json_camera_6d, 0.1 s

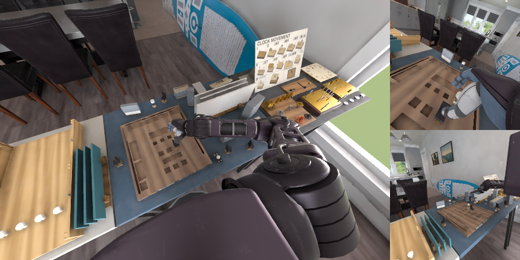R -97 21 583, -36 57 74, -49 -79 37, 50, tips 12 8 104, 20 70 106, 6 71 105, -8 34 55, -18 33 50. Base. Head -25 58. Camera 629, 0 -53 -85
{"arm": {"position": [-0.097, 0.021, 0.583], "rotation": [-0.794, 0.233, -0.562, -0.493, -0.787, 0.371], "gripper": 0.050, "thumb": [0.012, 0.008, 0.104], "index": [0.020, 0.070, 0.106], "middle": [0.006, 0.071, 0.105], "ring": [-0.008, 0.034, 0.055], "little": [-0.018, 0.033, 0.050]}, "base": [0.000, 0.000, 0.000], "head": [-0.435, 1.011]}

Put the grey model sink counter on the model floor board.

{"arm": {"position": [-0.088, 0.013, 0.588], "rotation": [-0.802, 0.231, -0.550, -0.487, -0.787, 0.379], "gripper": 0.050, "thumb": [0.013, 0.008, 0.104], "index": [0.020, 0.071, 0.106], "middle": [0.006, 0.071, 0.105], "ring": [-0.008, 0.034, 0.055], "little": [-0.018, 0.033, 0.050]}, "base": [0.000, 0.000, 0.000], "head": [-0.432, 1.012]}
